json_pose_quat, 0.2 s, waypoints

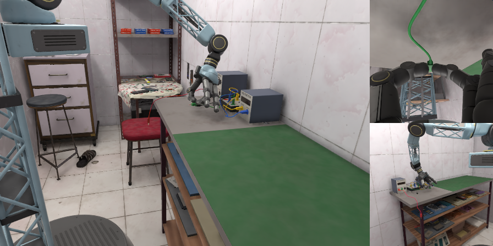R 621 -105 905, -50 -9 -86, -1 -99 11, 4, tips 0 -17 158, 30 105 172, 0 11 160, -30 104 172. Camera -100 -922 1242, 58 72 -37, 78 -62 2
{"arm": {"position": [0.621, -0.105, 0.905], "rotation": [0.050, 0.965, -0.019, -0.257], "gripper": 0.004, "thumb": [0.000, -0.017, 0.158], "index": [0.030, 0.105, 0.172], "middle": [0.000, 0.011, 0.160], "ring": [-0.030, 0.104, 0.172]}}

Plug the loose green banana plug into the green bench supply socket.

{"arm": {"position": [0.621, -0.104, 0.904], "rotation": [0.052, 0.964, -0.020, -0.258], "gripper": 0.000, "thumb": [0.000, -0.010, 0.154], "middle": [0.000, 0.001, 0.156], "ring": [-0.030, 0.102, 0.173]}}
